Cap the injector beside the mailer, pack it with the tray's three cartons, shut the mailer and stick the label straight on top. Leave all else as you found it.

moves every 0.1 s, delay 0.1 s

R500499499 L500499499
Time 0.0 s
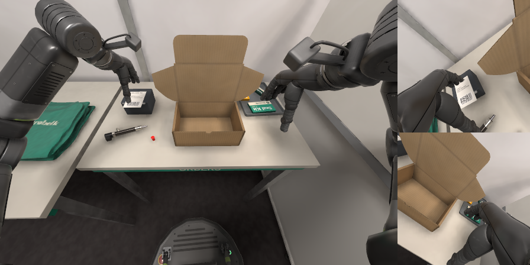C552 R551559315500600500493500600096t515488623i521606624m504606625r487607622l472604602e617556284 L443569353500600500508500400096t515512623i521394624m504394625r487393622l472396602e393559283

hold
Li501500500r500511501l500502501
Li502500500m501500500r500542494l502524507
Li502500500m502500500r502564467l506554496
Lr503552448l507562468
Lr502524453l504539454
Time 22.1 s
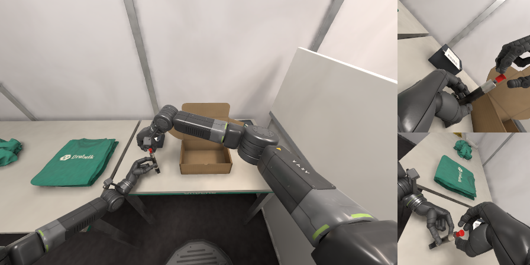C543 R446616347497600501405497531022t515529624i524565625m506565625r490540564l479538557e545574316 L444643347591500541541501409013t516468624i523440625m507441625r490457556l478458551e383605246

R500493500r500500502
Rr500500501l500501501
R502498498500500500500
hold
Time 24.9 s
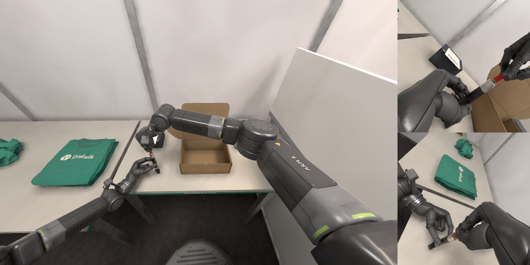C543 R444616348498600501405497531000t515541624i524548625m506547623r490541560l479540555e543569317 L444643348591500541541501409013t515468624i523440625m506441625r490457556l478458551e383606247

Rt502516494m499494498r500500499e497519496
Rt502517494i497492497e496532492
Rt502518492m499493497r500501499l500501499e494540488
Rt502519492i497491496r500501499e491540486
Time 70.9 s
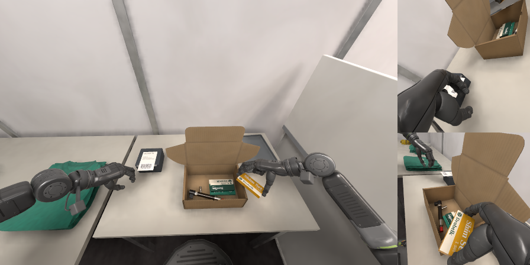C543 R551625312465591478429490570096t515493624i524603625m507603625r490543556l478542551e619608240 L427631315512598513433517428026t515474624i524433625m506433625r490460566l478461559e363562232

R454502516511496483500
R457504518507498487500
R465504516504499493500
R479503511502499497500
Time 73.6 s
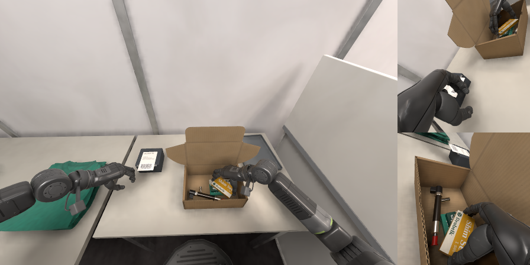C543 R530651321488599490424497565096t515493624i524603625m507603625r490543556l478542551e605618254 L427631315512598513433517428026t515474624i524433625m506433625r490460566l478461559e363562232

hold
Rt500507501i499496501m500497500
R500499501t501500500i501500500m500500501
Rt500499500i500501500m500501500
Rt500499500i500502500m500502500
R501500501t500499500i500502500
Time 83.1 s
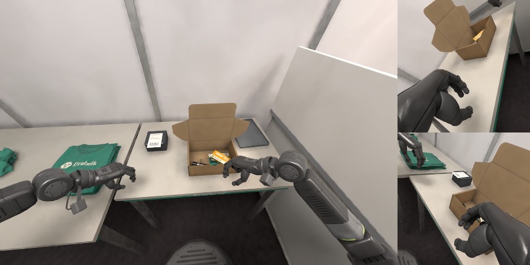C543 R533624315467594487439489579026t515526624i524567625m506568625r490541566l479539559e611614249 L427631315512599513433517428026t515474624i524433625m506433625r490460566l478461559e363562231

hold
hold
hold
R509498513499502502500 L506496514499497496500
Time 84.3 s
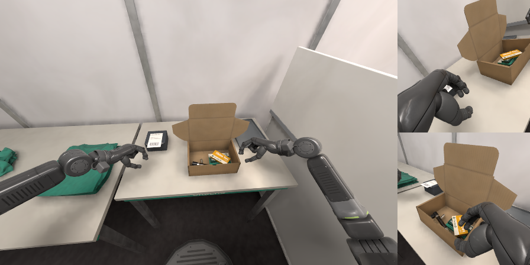C543 R554618342442581490465486593026t515526624i524567625m506568625r490541566l479539559e612612256 L438624338541591510465526410026t515474624i524433625m506433625r490460566l478461559e367574248

R541492547495516514500 L515488537494484481500
R537492548495515515500 L514488538494485481500
R533492550495516516500 L514488538494486481500e515515524
R526492551495516516500 L514488538494486480500e516515524
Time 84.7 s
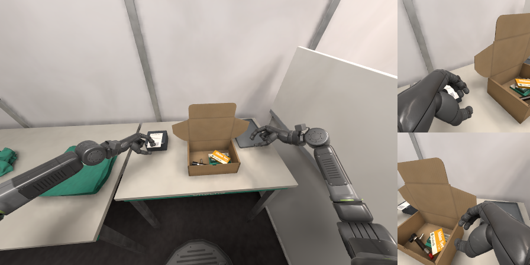C543 R570615361426567499489489599026t515526624i524567625m506568625r490541566l479539559e609611264 L445618353561578514492523403026t515474624i524433625m506433625r490460566l478461559e372581257

R518492550495516516500 L513488537494486480500
R503493542495514515500 L513489535494486480500
R489495531495512513500 L514490532494487480500
R476497516497508508500 L518492526494487481500
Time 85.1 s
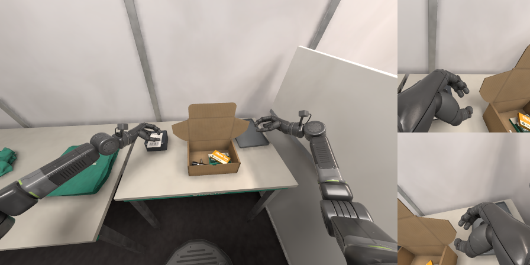C543 R577611381413548512511496599026t515526624i524567625m506568625r490541566l479539559e603609277 L452613368577560521516513402026t515474624i524433625m506433625r490460566l478461559e379587266

R470498503499504503500 L523494521495489483500
R469498497 L529496513497492489500
R474499496 L532497506
R484499498 L531499502
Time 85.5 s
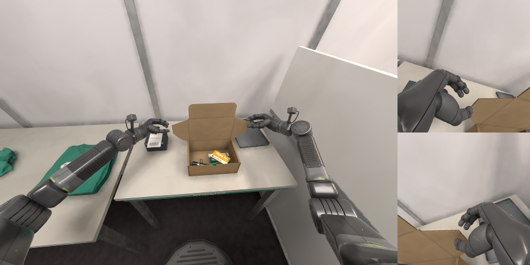C543 R566610386411542517519500598026t515526624i524567625m506568625r490541566l479539559e598612278 L461610378586543529532501405026t515474624i524433625m506433625r490460566l478461559e389597272

L526499501
L516499500
hold
hold
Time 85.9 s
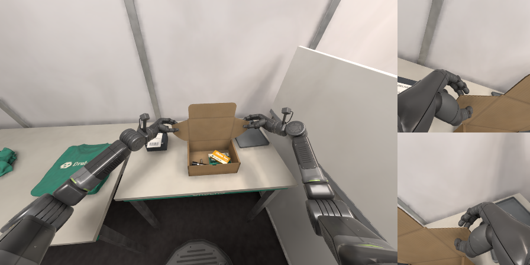C543 R562610385411542517519500598026t515526624i524567625m506568625r490541566l479539559e597613278 L472610379585543530533500406026t515474624i524433625m506433625r490460566l478461559e397602275

R499498498
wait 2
L500499499
R499498498
hold
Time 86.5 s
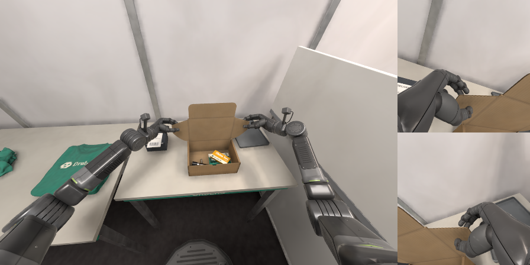C543 R562610385411542517519500598026t515526624i524567625m506568625r490541566l479539559e597613278 L472610379585543530533500406026t515474624i524433625m506433625r490460566l478461559e397602275

hold
hold
Rt500505500i500495500m500495500 Lt500496500i500504500m500504500
hold
Rt500505500i500495500m500494500 Lt500496500i500504500m500504500
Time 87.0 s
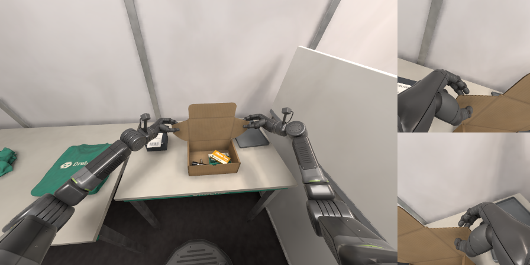C543 R562610385411542517519500598022t515529624i524565625m506565626r490541566l479539559e597613278 L472610379585543530533500406023t515472624i524435625m506434625r490460566l478461559e397602275

Rt500504500i500495500m500494500 Lt500496500i500504500m500505500
Rt500504500i500495500m500494500 Li500504500
Rt499504500i500495500m500494500 Lt500497500i500504500m500505500
Rt499504500i500495500m500494500 Lt500497500i500504500m500505500
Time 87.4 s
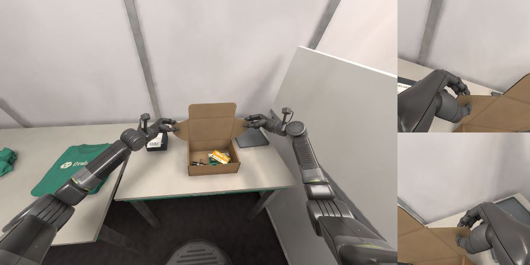C543 R562610385411542517519500598010t516534624i524559625m506558626r490541566l479539559e597613278 L472610379585543530533500406013t515468624i524440625m506440625r490460566l478461559e397602275

Rt500504500i500495500m500494500 Lt500497500i500504500m500505500
Rt500505500i500495500m500495500 Lt500497500i500505500m500505500
Rt500501500i500499500m500498499 Lt500496500i500505500m500505500
Rt501506498i499498499m500496498r500500499 Lt500496500i500505500m500504500
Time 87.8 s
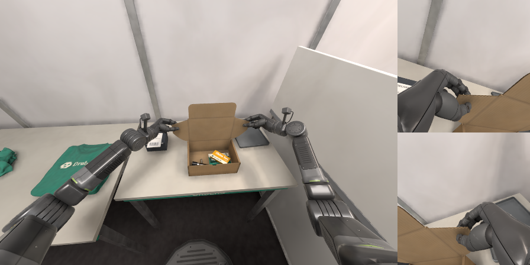C543 R562610385411542517519500598001t515537625i524553626m506553627r490541566l479539559e597613278 L472610379585543530533500406005t515465624i524445625m506446625r490460566l478461559e397602275

Rt501511496i499496498m499494496r500500497l500500498 Lt500499500i500501500m500501500
Rt502514494i499495497m499493495l501500497 Lt501495498i499502499m499502498r500500499
Rr500500497 Lt501490496i499503498m499505497r500500497l501499498
Rt502514495i499495498m500491496r500500497l501501497 Lt501487495i499505497m499507496
Rt501513496 Li499504498r500500497l501499497
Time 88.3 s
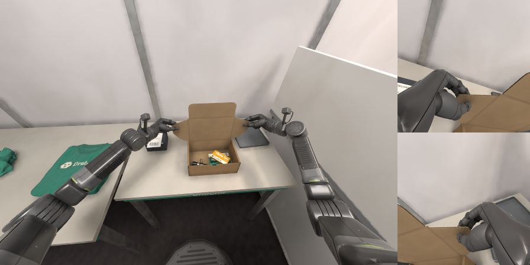C543 R562610385411542517518500598000t515539624i524552624m506553625r490540563l479539557e597613278 L472610379585543530533500406000t515463624i523448625m506447625r490460565l479461559e397602276

R500498496500503500500r500500497l500500498 L500499496500497500500i499505498m500507496r500500497
R499499492500507500500r500501497l500500498 L501499492500493500500l500500498
R498499488500512500500 L503499488500488500500r500500497l500500498
R497499484500517500500r500501497l500501498e496517473 L505499484500484500500l500500498
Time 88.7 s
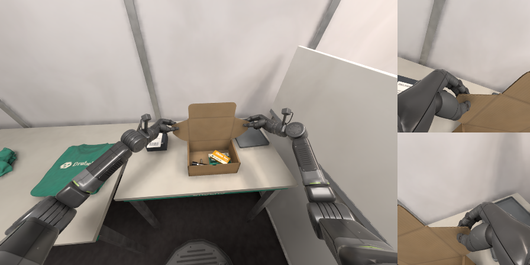C543 R562610384412542521523500597000t515539624i524552625m507553626r490541560l479539554e597614275 L472610378584543533537500407000t515462623i524449624m507447625r490460562l479460556e399605274

R495499481500519500500e490521471 L507499482500481499500
R492499480500520500500 L510499482500479499500m499508497r500499497l500499498e537533484
R488498481500520500500t502513496m498490495r500501499l500501499 L513499483500479499500
R485498481500520501500 L516498483500479499500t502490497m498509496l500499498
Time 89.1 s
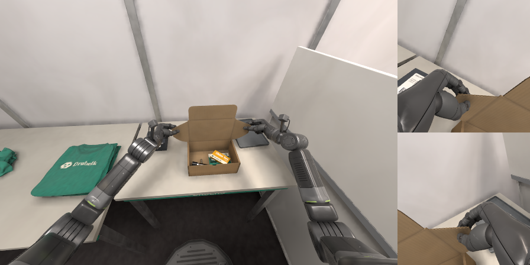C543 R562610378420543542546500589000t514539624i524552625m507554626r490541557l478540552e594622264 L474611373573543553559500419000t514461623i524449624m507446625r490460559l479460553e409618267

R483498482500520501500 L518499483500480500500
R480499482500520500500 L521499484500480500500i498506498r500499499l500499499e543513499
R477500484500519500500e449517486 L524500486501481500500e534505507
R473501484501518500500e454513485 L528501488501482500500e532500511
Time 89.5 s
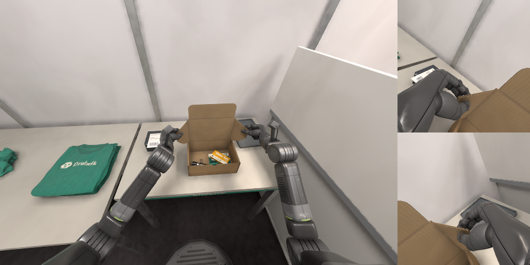C543 R557610372435543563569500572000t514539624i524553625m506552626r490542556l478541551e577631257 L479611367555543571579500439000t514461623i524448625m505448625r490459557l478459552e427627264

R473504484503514501500e466509481 L529504487503487500500r499499499e529501507
R475509481504508501500t502514495i498493498m500493497r499501499l500501500e480507474 L528509484504492500500m501505497e522504497
R480515479506503501500e498505468 L523515481506497500500
R485520477507500501500e513502463 L518521478507501500500
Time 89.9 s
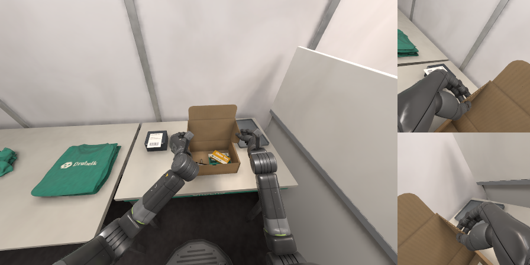C543 R550612366449540577583498556001t516538625i524555626m506554626r490542556l478541551e563636249 L487612362538540583590502457001t516463624i524446626m505447625r490458556l478458551e438628266

R490525478508498501500t500513495m499489494e520499462 L512525478508503500500t499489496m499510495
R494529481507497501500t500512496m499486493e521497464 L508529480508504501500
R498530485507497501500e517496469 L504530483507504501500
R503529488506497501500e513496474 L499529486506504500500
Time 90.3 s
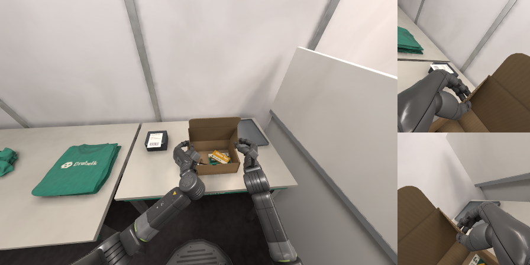C543 R548619358451530582584492553005t516538624i525559627m507557628r489543556l478542551e568636234 L490620354536529589591508460005t515462624i525441627m507444626r490457556l478458551e436631258

R503523492504497501500e508497482 L498523491504503500500
Ri497486495m497487493e506498492 L500513496501503500500t501490497i497514495
hold
L502503500
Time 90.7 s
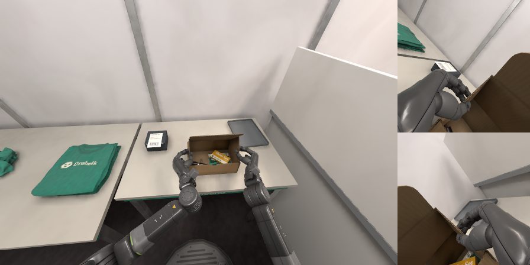C543 R550627354450523584584489553003t515538624i524557627m508555627r489543556l478542551e569635226 L489627350537523590591512460003t515463624i525444626m507446625r490457556l478458551e433633252

R498503501
Rt502511497i498491497m499492496 Lm499508496
Rt500504499i499497499m500497499
Rt500499500i500501500m500501500
Ri500501500m500502500
Rt500498500i500502500m500502500
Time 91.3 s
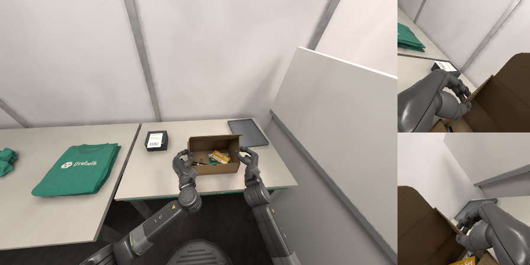C543 R550627354450523583584489554005t516536625i525558627m507555627r489543556l478542551e570635226 L489627350537523590591511459003t516463624i525444626m507446625r490457556l478458551e432633252

Rt500498500i499502500m500503500
Rt499494500i500506499m500507500r500499501l500499501
Rt499494499i499507498m500508499r500499502l501498504 Li496513495
Rt500496500i499505498m499506499r500498506l500499503
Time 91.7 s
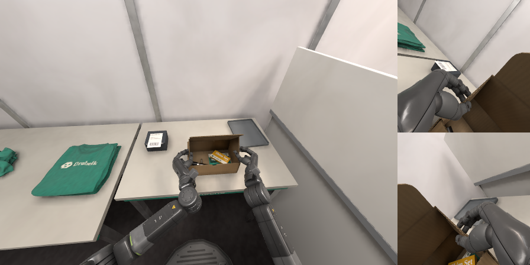C543 R549628354449524583583489554012t515533625i525561627m507559626r490543556l478542551e571635226 L489627350537523590591511459003t516463624i525444626m507446625r490457556l478458551e432633252

Rt500499500i499501499m499502499r500499504l501498505
R500499499i500498500r500499506l500500503
R501498488r500499505l500500503e510497489
R502497476l501500502e515493478
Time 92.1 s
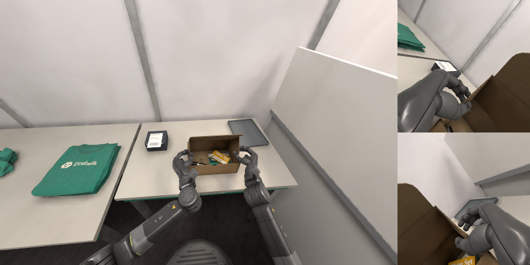C543 R549628354449524583583489555020t515530625i524565625m506564625r490541562l478540556e571635226 L489627350537523590591511459003t516463624i524444626m507446625r490457556l478458551e432633252

R503495470499499497500e514491472
R505491473498498494500r500500501e516490476
R508482489494497488500l500500501e535490502
R510473506491497482500e553488532
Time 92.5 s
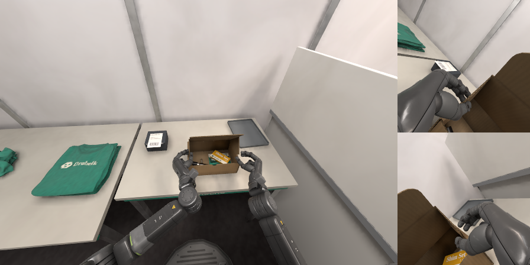C543 R550626343449527582582487556019t515530625i524564625m506564625r490540566l479540558e577631217 L489627350537523590591511459003t516463624i524445626m507446625r490457556l478458551e432633252

R510467518488496479500l500499501e558484555
R510465523487496478500e553478565
R509464523487494478500e546472568
R508463523487492479500e540466567
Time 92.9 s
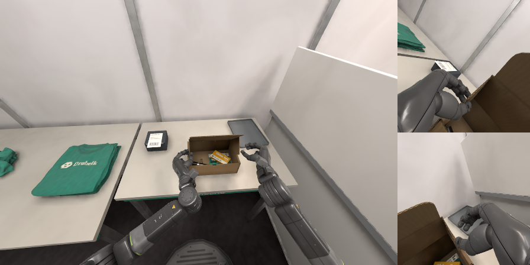C543 R555615348456551573574474563019t515530625i524564625m506564625r490540566l478539559e598625235 L489627350537523590591511459003t516463624i524445626m507447625r490457556l478458551e432633252

R505462520488489480500
R501463517489486481500
R495466512491483483500
R489469509493481485500
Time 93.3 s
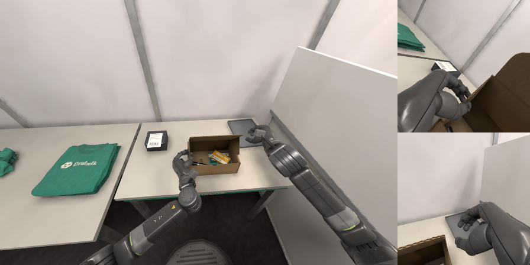C543 R557601355464574557555467577019t515530625i524564625m506564625r490540566l478539559e611611259 L489627350537523590591511459003t516463624i524445626m507447625r490457556l478458551e432633251

R482474505496479486500
R476478502498478487500
R470483500500477488500
R465487499501477489500
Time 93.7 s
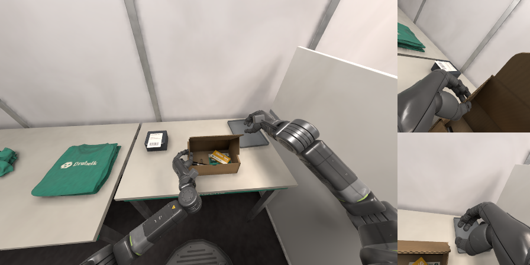C543 R551590357467585542524465590019t515530625i524564625m506564625r490540566l478539559e616599272 L489627350537523590591511459003t516463624i524445626m507447625r490457556l478458551e432633251

R460491499502477489500 Li497513494m499507497
R457494499503478488500
R453498499503478487500
R450501498503478487500
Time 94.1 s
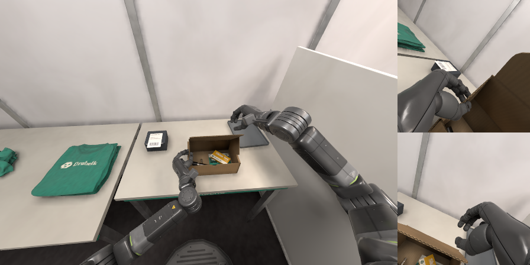C543 R537587356470589534489461592019t515530625i524564625m506564625r490540566l478539559e611595282 L489627350537523590591511459003t516463624i524445626m507447625r490457556l478458551e432633251

R452506497503480487500
R457509495503482487500
R472512490502488490500
R486513487500493494500
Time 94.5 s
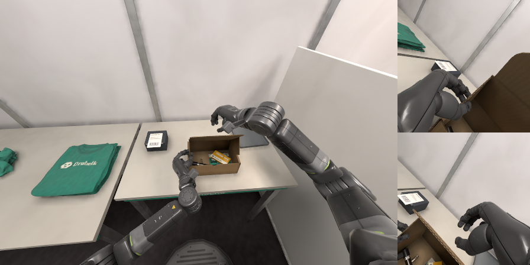C543 R518589355478593530456463582019t515530625i524564625m506564625r490540566l478539559e601594293 L489627350537523590591511459003t516464624i524445625m507447625r490457556l478458551e432633251

R496509490
R500503495500499499500
hold
hold
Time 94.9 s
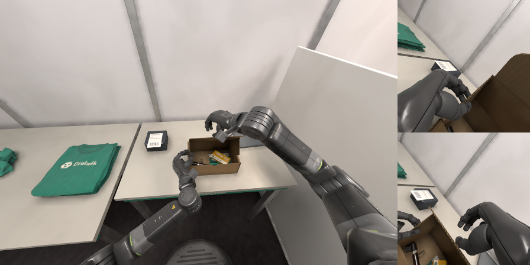C543 R515593351481594529449466579018t515531624i524564625m506564625r490540566l478539559e600595293 L489627350538523590591511459003t516464624i524445625m507447625r490457556l478458551e432633251

R499500500
R500503496501500501500t500504500i500496500m500495500
R500508489502500502500
R502513484505500504500t501504500i499495500m500495500
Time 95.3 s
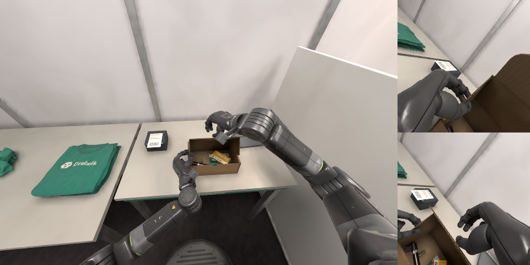C543 R515594350481594530449465579013t514534624i524562625m506562625r490540566l478539559e601595293 L489628350538523590591511459003t515464624i524446625m507447625r490457556l478458551e432633251

R502516483508500505500t501502501i499495500m500495500
R502519483511500507500t501501501i500495500m500495500
R501522485512500508500t501500501i500495500m500495500e516520460 Lm499505498
R501524488512500508500t501499502i500495500m500495500
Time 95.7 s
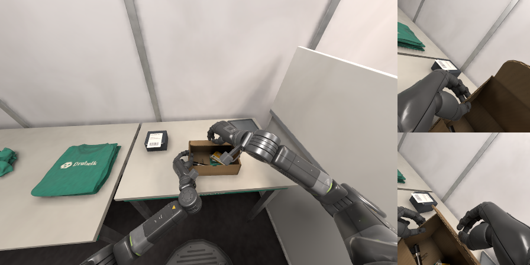C543 R516599344474587541453452574000t514545622i524556625m506556626r490540566l478539559e606601282 L489629350538524589590511458002t514464624i524447625m507448625r490457556l478458551e432633251

R500526491512500508500t501497502m500497499
R500525495511500507500t502498501i499497499m500496498r500500499 Lt503487497
R499522498509500506500t502503499i499494498m500492497r500500497l501501498
R499515499506500504500t503508497i498492497m499490496
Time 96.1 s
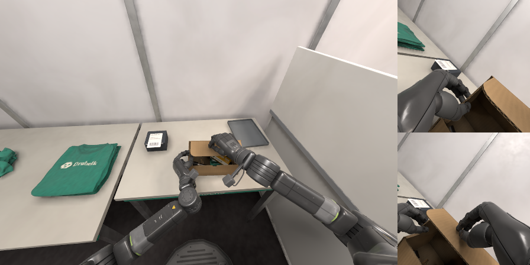C543 R516608342465576554459436564000t514548622i524554626m506555626r490540566l478539559e609609267 L489629350538524589590511458002t514464624i524447625m506448625r490457556l478458551e432633251

R498509500i498492497r500500497l501501497
R499506501r500500497
Rm500490495r500500497l501500498
Rr500500497l500500498 L500497500t504487496m500504498
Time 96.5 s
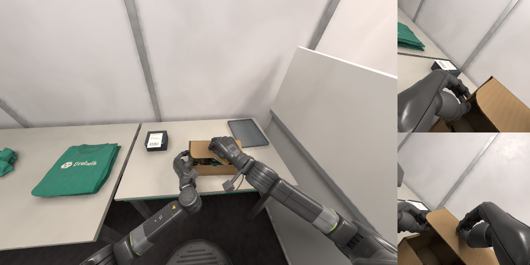C543 R516609342463573557460432561000t514547622i523552625m505555626r490540562l479540556e609613261 L489629350538524589590511458002t514464625i524447625m506448625r490457556l478458551e432633251

Rr500500497l500500498 Lt503490497i498508497m500503499
Rm499491496l500500498 Lt501497499i499503499m500501499
Rr500501497l500501498 Lt499501500i500499500m500499500
Rl500501498 Lt499502500i500499500m500499500
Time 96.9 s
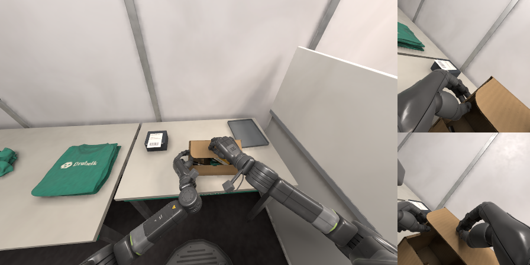C543 R516610342463573557460432561000t514547623i523552625m506554626r490540559l479540553e609613261 L489628350538524589590511458003t514465625i524446625m506448625r490457556l478458551e432633251

Rt501501500i500497499m500495498r500501497l500501498 Lt499502500i500498500m500498500
Rt501499500i500498499m500497499r500502499l500501499 Lt500503500i500498500m500497500
Rt501498500i500499499r500501501l501500501 Lt500505500i500494500m500492500r500501501l500501501
Rt501504498i499496498m499495498r500501503l501499502 Lt501504500i500492500m500491500r501503503l500500503
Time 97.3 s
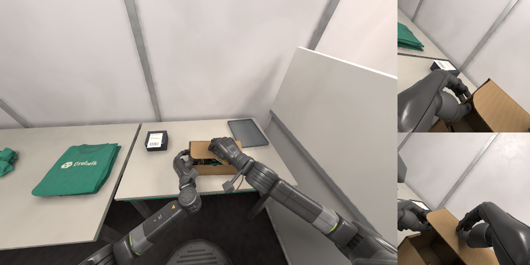C543 R516610342463573557460432562000t515546623i524552625m506553625r490542556l478541551e609613261 L490628350539524589590511458009t514467625i524443625m506445625r490458556l478458551e432633252

Rt502510496i498493497m499492496r500500501 Lt501502500i500494500r500502506l500501504
Rr500501499l500500499 Lt501500500
Ri498494498m500493497 L499500499r500500503l501502505
Rr499501498 L498500488r500500502l501502503
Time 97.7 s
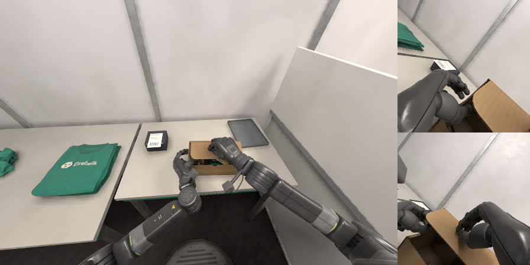C543 R515610342463573557460432562000t515546622i524551625m505552625r490542558l478541552e609613261 L490628350539524589590511458019t515470625i524436625m506437625r490460562l478459555e432633252

Rl500501499 L497499477500500501500r500500502l501501503
L496499474500503503500r500500502
L495499481501506507500r500500502l500500502
Rt501506498i499495498m500495498r500501498l500501499 L494501499502511512500r500500502
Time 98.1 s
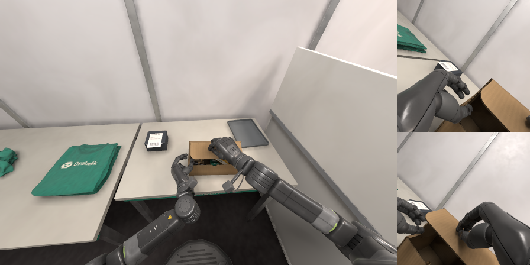C543 R515610342463573557460432562000t515546622i524552625m506552625r489543556l478542551e608613261 L488627341541525588588514455019t515470625i524436625m506437625r490460564l479461559e429634247

Rt501499501i500499500m500498500r500501499l500500499 L494503517503514516500e467487517
Rt501499500m499499500r500499501l501499501 L492503531503516519500e465481527
Rt501504498i499497499m499496498r500498503l501498503 L491502536503517519500e466478529
Rt501509496i498493497m499493496r500499502l501499502 L489500538503518519500e467475529
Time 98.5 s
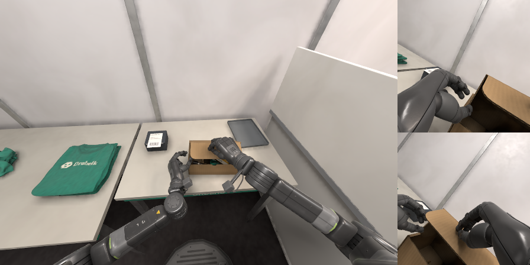C543 R516610342463573557460432562000t516546623i525553626m506553626r490543556l478541551e609613261 L487629348551532580572535440020t515471625i524436625m506437625r490460566l478461560e417629251

Rt501509497i497492497m500492496 L488498537502518519500t500498499e469473529
Rt501509497r500501499l500501499 L488496536502518518500t500497499e471470529
L489495534503518517500t499496499e475469527
Ri498493497r500501498l500501499 L490493531503519517500
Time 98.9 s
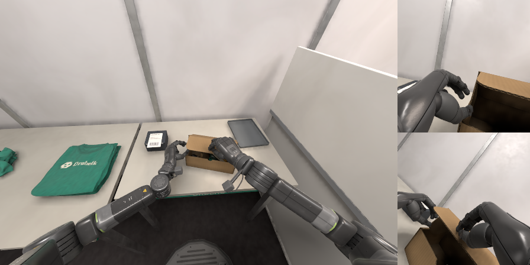C543 R516610342463574557460432562000t515547622i524552626m506552625r490542557l478541552e609613261 L483628361560543567544552427020t516472624i524436625m506437625r490460566l478461560e405618262

L491492529503520517500t499496499
L493491526502520516500
L496490523502520516500t498495499
L500489519503520516500t497494499
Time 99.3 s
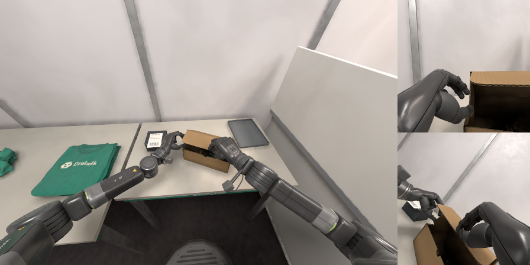C543 R516610342463574557460432562000t515547622i524552625m506552625r490543556l478542551e609613261 L481626372565556552510561422020t516471624i524436625m506437625r490460566l478461560e398606272

Rt501505498i499495498m500495497r500501499l500500499 L505491517503520516500
Rt501498500i500498499m500499499r500500499 L509492516503520516500
Ri500499499r500499501l501499501 L513492514502519516500t501501500
Rt501498500i499499500r500498503l501499503 L518493511502519516500t501503500
